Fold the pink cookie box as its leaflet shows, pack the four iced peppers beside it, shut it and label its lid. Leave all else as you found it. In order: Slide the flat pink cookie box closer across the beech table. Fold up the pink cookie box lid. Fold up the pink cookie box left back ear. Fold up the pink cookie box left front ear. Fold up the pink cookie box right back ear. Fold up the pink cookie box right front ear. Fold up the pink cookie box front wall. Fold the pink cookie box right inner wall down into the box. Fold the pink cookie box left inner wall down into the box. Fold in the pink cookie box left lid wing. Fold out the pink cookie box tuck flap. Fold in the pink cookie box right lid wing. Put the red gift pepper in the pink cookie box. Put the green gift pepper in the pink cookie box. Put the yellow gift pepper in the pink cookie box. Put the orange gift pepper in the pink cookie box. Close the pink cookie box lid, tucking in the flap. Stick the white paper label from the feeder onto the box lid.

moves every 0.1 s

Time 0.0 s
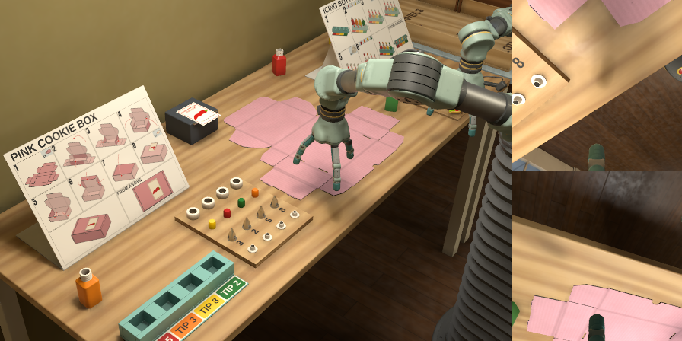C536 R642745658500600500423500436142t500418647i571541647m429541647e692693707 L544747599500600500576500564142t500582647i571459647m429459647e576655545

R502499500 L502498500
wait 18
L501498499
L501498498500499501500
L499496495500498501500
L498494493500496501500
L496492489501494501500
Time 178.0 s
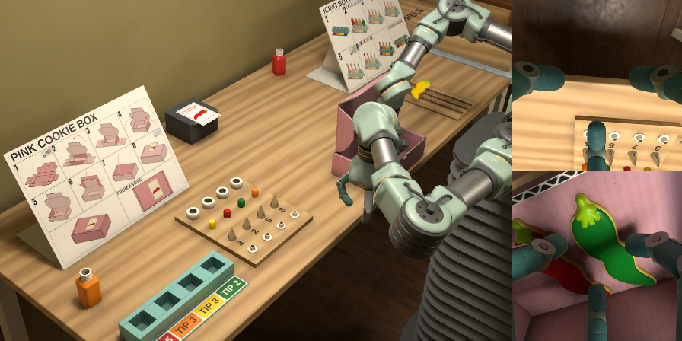C536 R584768640494600505400493504055t500464646i531517646m471517646e632679681 L561744553500600500492500400059t500538639i532481639m468481639e574699485

R509448494i501501500m497502501
R523455484m498501501
R539468478
R552479480
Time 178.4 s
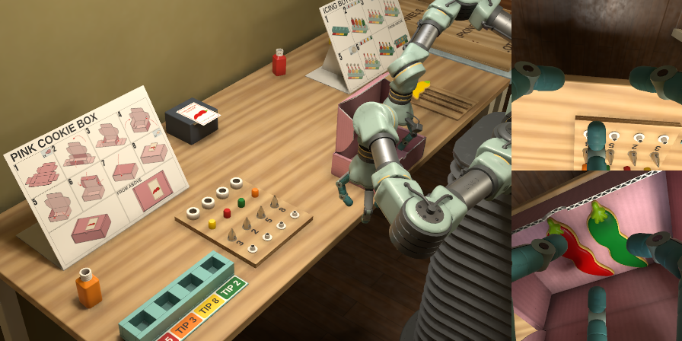C536 R591754635493600505400493504057t500464646i532518646m468519647e636667681 L561744553500600500492500400059t500538639i532481639m468481639e574699485

R558484492
R558487508
R555487524
R552488535
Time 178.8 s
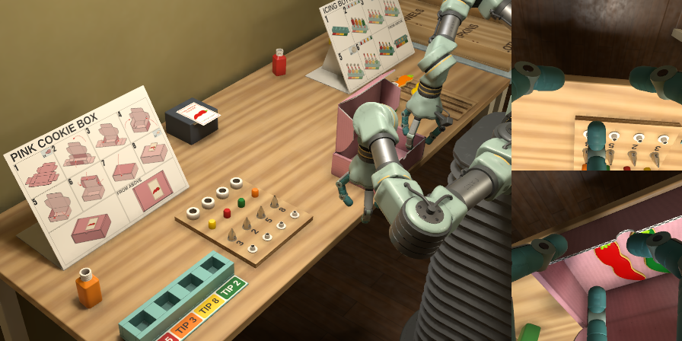C536 R610750638493600505400493504057t500464646i532518646m468519647e645661688 L561744553500600500492500400059t500538639i532481639m468481639e574699485

R550488541
R549488543
R544488543500504499500t500498500i501501500m498501500
R536489542500511499500
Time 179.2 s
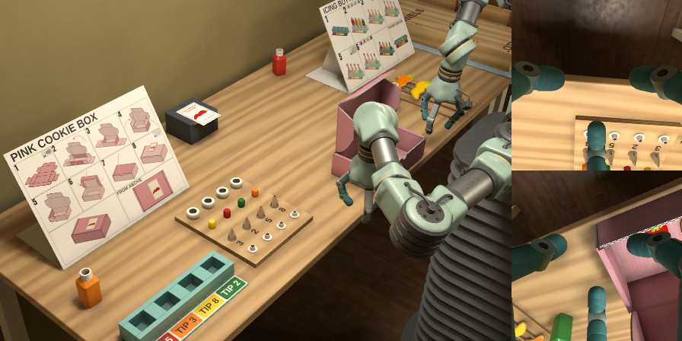C536 R623746651493600505400493505058t500463646i532518646m468519647e662657701 L561744553500600500492500400059t500538639i532481639m468481639e574699485

R526492542500521499500
R516494541500530499500
R509496541499537499500e532503516
R505496541499540499500
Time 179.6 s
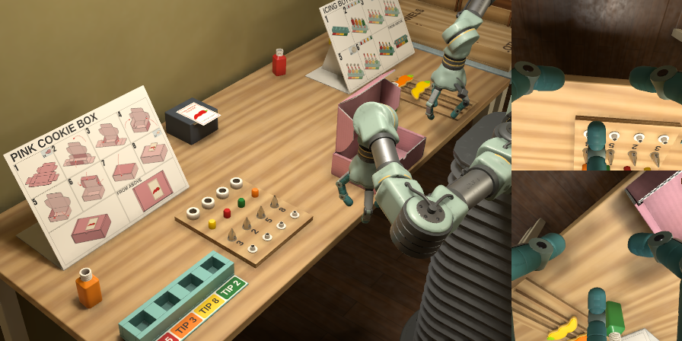C536 R630744666496600506408494539061t500462646i533519646m467520647e676658708 L561744553500600500492500400059t500538639i532481639m468481639e574699485

R504497543499541500500
R504497545499541500500
R505498548499541500500
R505498550499541500500
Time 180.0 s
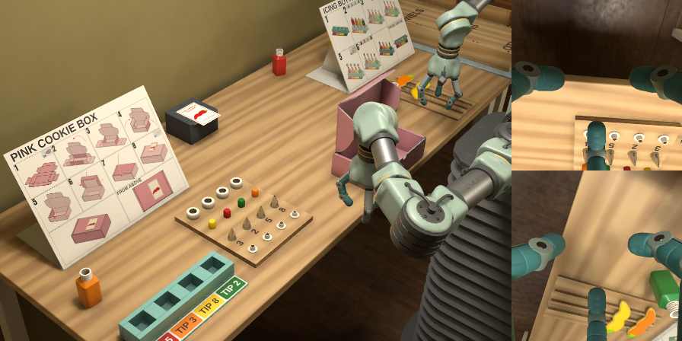C536 R631744681500600505436496577061t500462646i533519646m466520647e686660713 L561744553500600500492500400059t500538639i532481639m468481639e574699485

R505499551499541500500
R505499551499541500500
R505499552499541500500
R505499552500541501500
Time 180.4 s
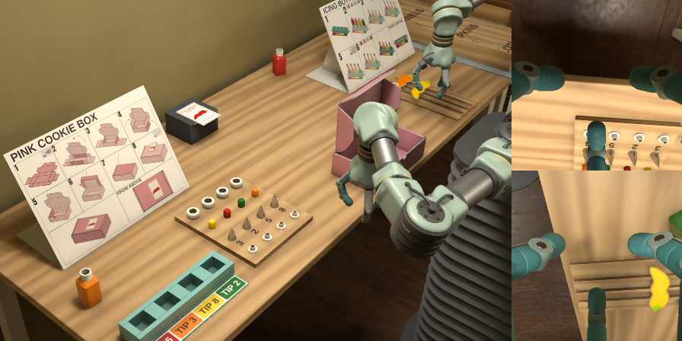C536 R632744696502600503473497596061t500462646i533519646m466520647e695664717 L561744553500600500492500400059t500538639i532481639m468481639e574699485

R505499552500541501500
R505499551500541501500
R505499551500541501500e509507504
R505499552500541501500e508512505
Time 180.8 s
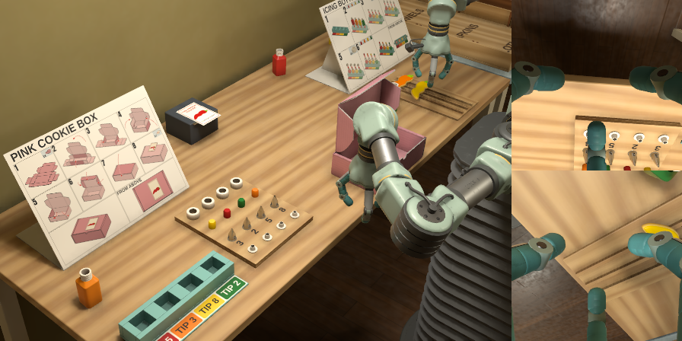C536 R633744716502600502526498596061t500462646i533519646m466520647e700667719 L561743553500600500492500400059t500538639i532481639m468481639e574699485

R505499552500541501500e506516506
R506500551499541501500
R506506552500539501500
R505516553500537501500
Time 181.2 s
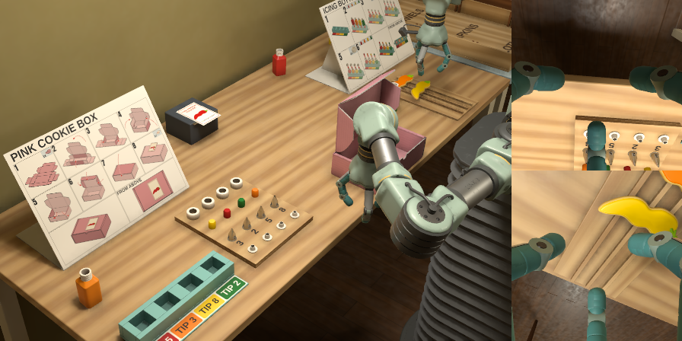C536 R634744731502600500563499578061t500462646i533519646m466520647e702672721 L561744553500600500492500400059t500538639i532481639m468481639e574699485

R505525555501535501500
R505530556501534501500
R505526547501528501500
R504516529501517501500
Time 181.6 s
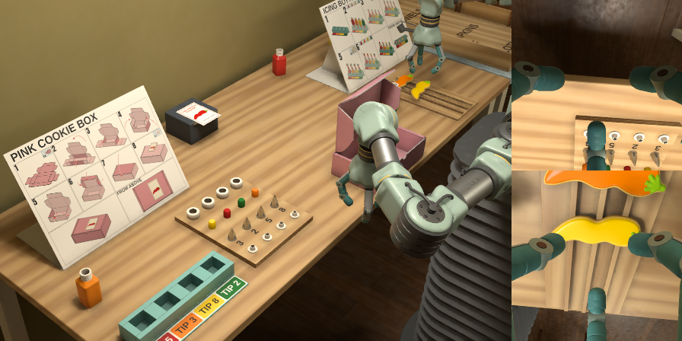C536 R636753749501600499588500548061t500462646i533519646m466520647e699680722 L561743553500600500492500400059t500538639i532481639m468481639e574699485

hold
R501500502501502501500
hold
hold
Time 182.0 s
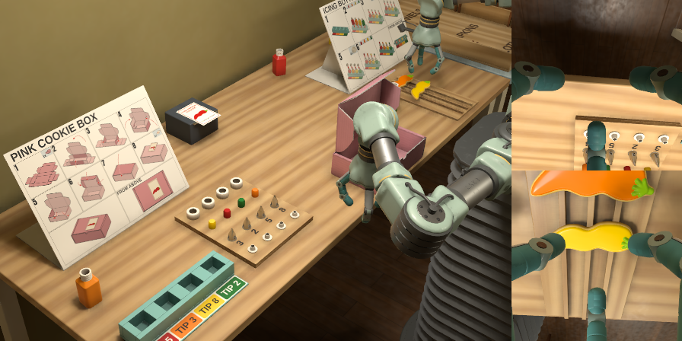C536 R636755752500600500591500541061t500462646i533519646m466520647e699681723 L561743553500600500492500400059t500538639i532481639m468481639e574699485

R501512502
R502525504
R502535505
R502536505
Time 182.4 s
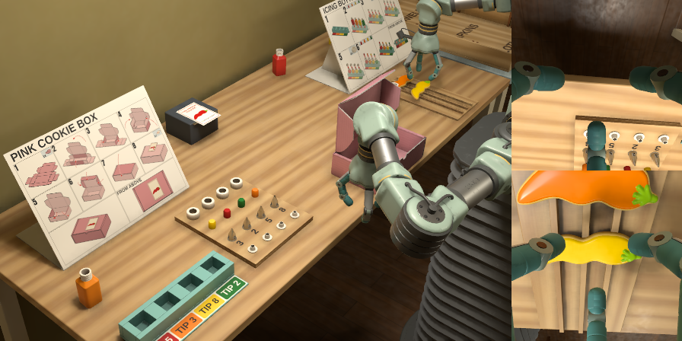C536 R636763754500600500591500542061t500462646i533519646m466520647e698685723 L561743553500600500492500400059t500538639i532481639m468481639e574699485

R501530503
R501523501
R501516500
R501510499
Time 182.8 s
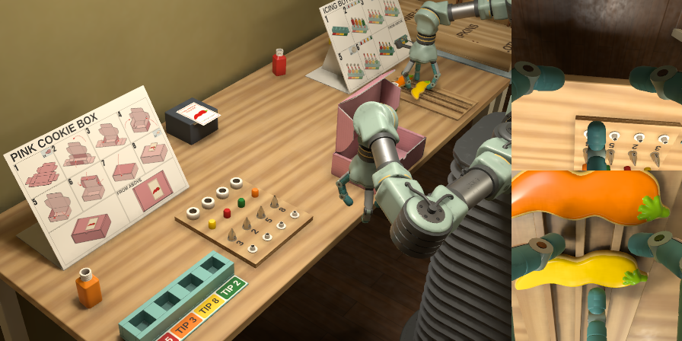C536 R636771754500600500591500542061t500462646i533519646m466520647e697690724 L561743553500600500492500400059t500538639i532481639m468481639e574699485

R501506500
hold
hold
Rt500503500i497498500m504498500
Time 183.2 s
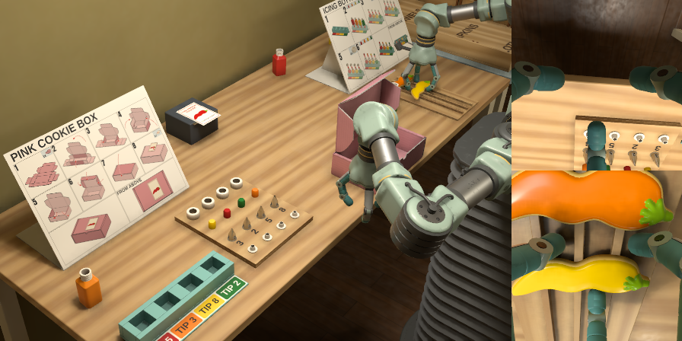C536 R636772754500600500591500542061t500462646i533519646m466520647e696691724 L561743553500600500492500400059t500538639i532481639m468481639e574699485

Rt500504500i496498500m504497500
Rt500504500i496498500m504497500
Rt500504500i496498500m504497500
Rt500504500i496498500m504498500
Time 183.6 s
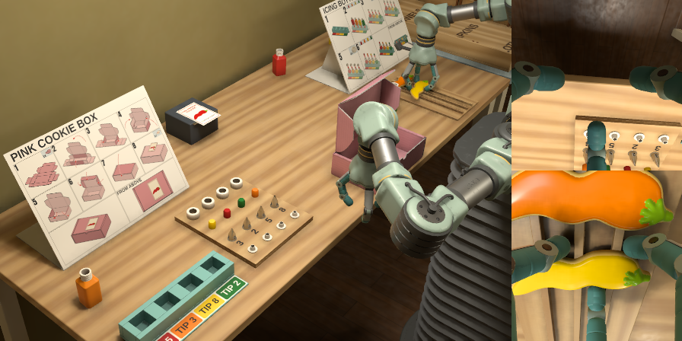C536 R636772754500600500591500542051t500467646i529517646m471516647e696691724 L561743553500600500492500400059t500538639i532481639m468481639e574699485

Rt500504500i496498500m505498500
Rt500504500i501500500m500501500
Rt500504501
Rt500501500i496498499m505497499
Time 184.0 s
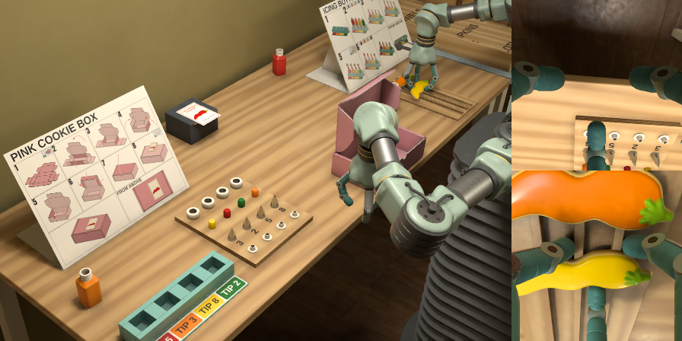C536 R636772754500600500591500542048t500471647i529516647m471517647e696691724 L561743553500600500492500400059t500538639i532481639m468481639e574699485

Rt500503499i491495498m510494497
Rt500505497i488494496m513492495
Rt500506498i489495497m512494496
Rt500506498
Rm510495497
hold
Ri490497497
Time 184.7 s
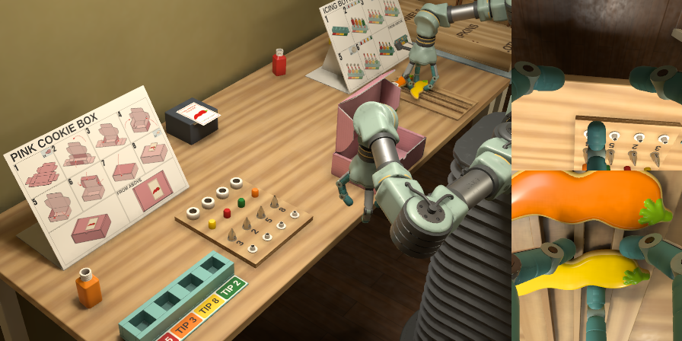C536 R636772754500600500591500542044t500471646i527514646m473515646e696691724 L561743553500600500492500400059t500538639i532481639m468481639e574699485

hold
R501496499
R501492499
R501484499
R501475499
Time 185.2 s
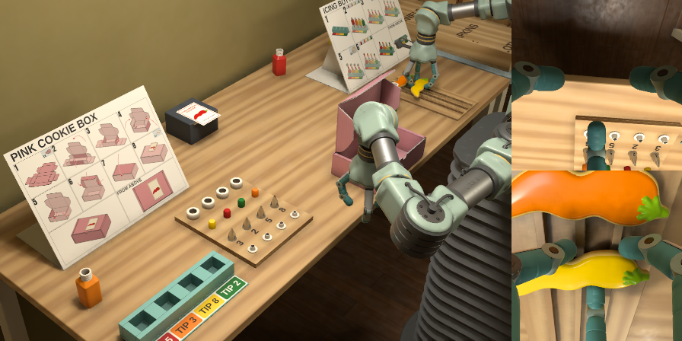C536 R636770754500600500591500542044t500472646i527514646m473515646e697690724 L561743553500600500492500400059t500538639i532481639m468481639e574699485

R501467499
R501462499i490498497
R501466499m511495496
R501478500
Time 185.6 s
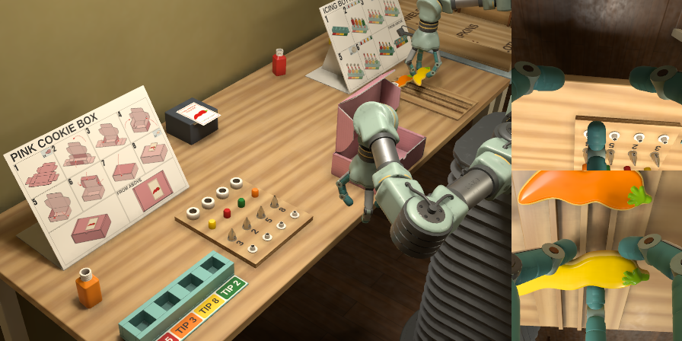C536 R636760754500600500591500542043t500472646i526514646m473515646e698684723 L561743553500600500492500400059t500538639i532481639m468481639e574699485

hold
hold
Rm511496497
Ri490499498
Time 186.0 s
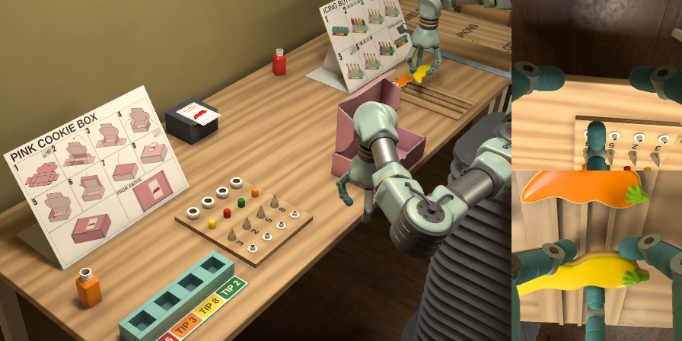C536 R636757754500600500591500542043t500472646i526514646m473515646e698683723 L561743553500600500492500400059t500538639i532481639m468481639e574699485

R501496496500502500500
R500486480500511500500
R499475461499521501500
R498466446499529502500i490498497
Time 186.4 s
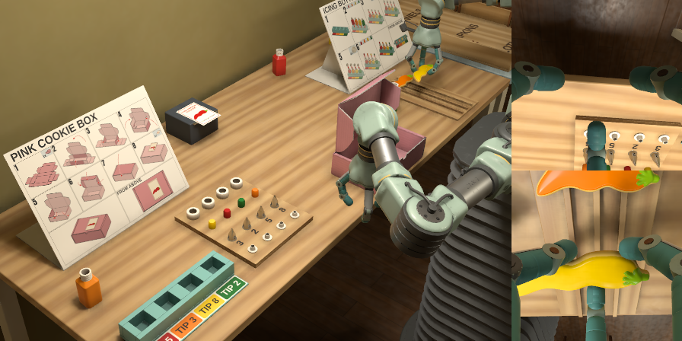C536 R635753747499600500596501528043t500473646i526515646m472515647e700681723 L561743553500600500492500400059t500538639i532481639m468481639e574699485

R498465439499532502500t500503499e516477495
R498474435499533502500
R497486433499533502500i490499497
R497495430499533502500
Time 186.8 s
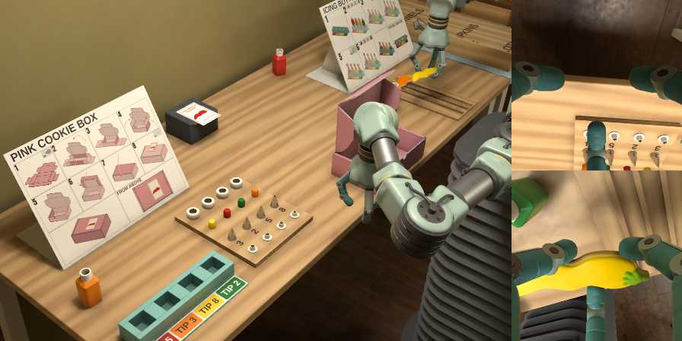C536 R634745725497600500600503492043t500473646i526515646m472515647e706675722 L561743553500600500492500400059t500538639i532481639m468481639e574699485

R497498429499532502500
R497498429499532502500
R497499429499532502500
R497499429499532502500
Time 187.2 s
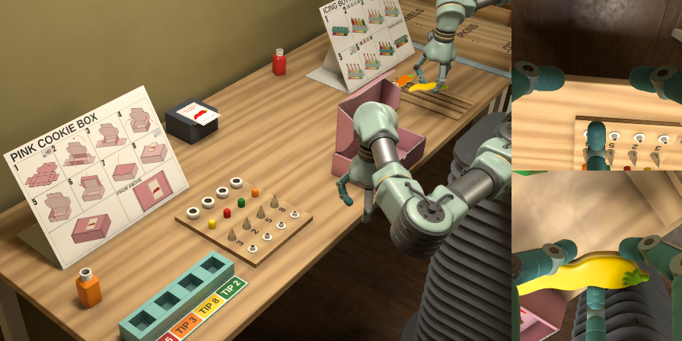C536 R633745705495600501592505461043t500473646i526515646m472515647e703674721 L561744553500600500492500400059t500538639i532481639m468481639e574699485

R497499428499532502500
R497499428499532502500
R497500429500532502500e452495490
R497504429500530501500e444497487
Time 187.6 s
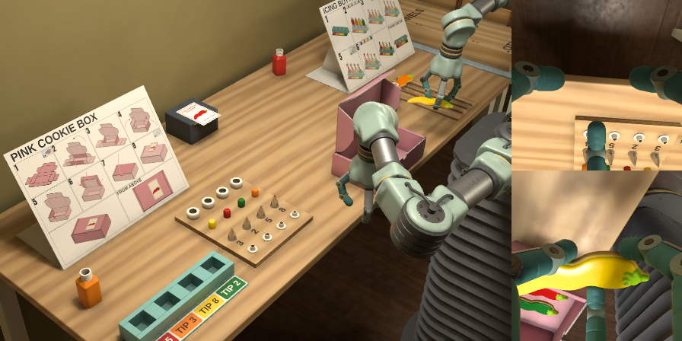C536 R631745678493600504569508428043t500473646i526515646m472515647e691673720 L561744553500600500492500400059t500538639i532481639m468481639e574699485

R496508430500527501500e437501483
R491510433500522501500e432504478
R483511437500518501500e430507473
R470510444499512501500e432508467
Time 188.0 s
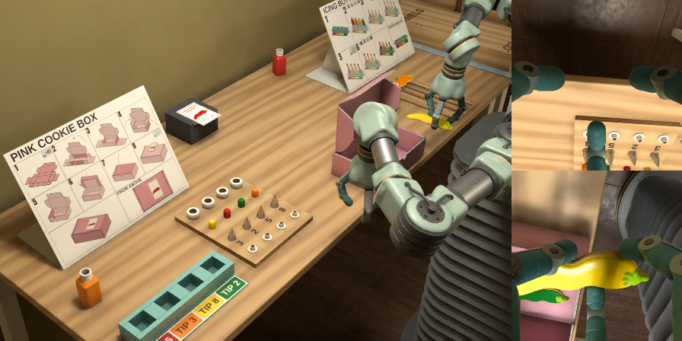C536 R628748659494600506551509414043t500473646i526515646m472515647e669673712 L561744553500600500492500400059t500538639i532481639m468481639e574699485

R459509452
R450508466
R447508480m512496496
R446509495t499502499
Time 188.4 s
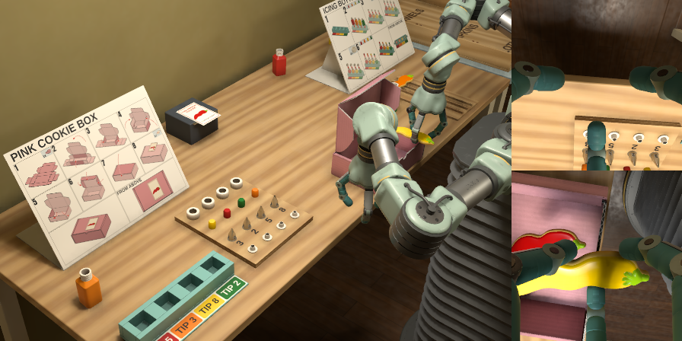C536 R610752645494600506546508411043t500473646i526515646m472515647e651676701 L561744552500600500492500400059t500538639i532481639m468481639e574699485

R448511507500500501500
R457515515
R467521518
R481530514
